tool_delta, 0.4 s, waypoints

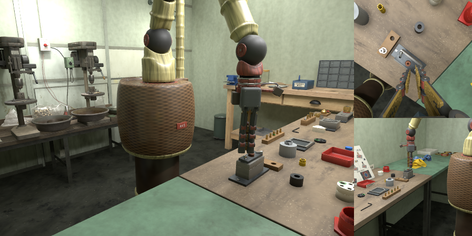R 206 249 673, 0 100 -1, -9 -1 -100, 15. Base. Camera 1174, 0 23 97, 100 1 0

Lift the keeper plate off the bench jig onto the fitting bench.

R496505501500500560500 B501500500
